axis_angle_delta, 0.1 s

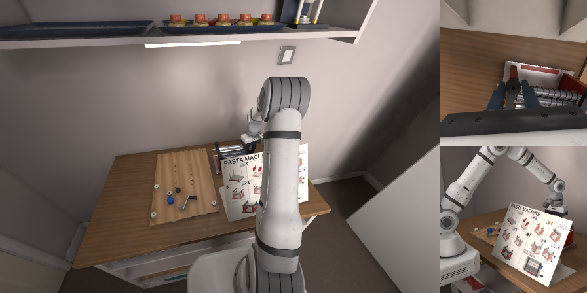R 601 -143 1000, 0 0 -100, -26 97 0, 29. Base. Camera 6 134 1608, 73 -14 -67, -18 -98 0

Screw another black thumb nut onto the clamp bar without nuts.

position: 0.0 0.1 0.1; rotation: 0.00 0.00 1.00 30.0; gripper: 4.0
base: 0.0 0.0 0.0
